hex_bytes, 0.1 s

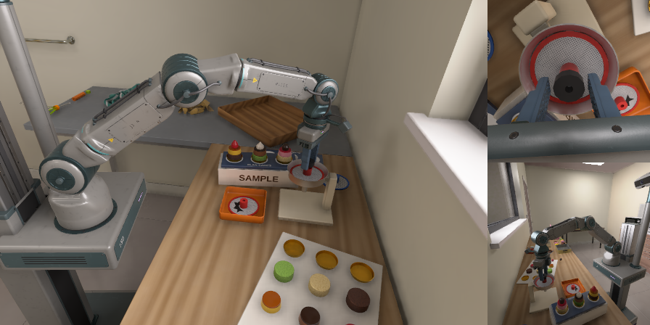R 209 476 771, 0 100 0, -60 0 -80, 43. Base. Camera 656, 1 53 85, 100 -3 0

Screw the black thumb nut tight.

8008008008008008009C6800800800
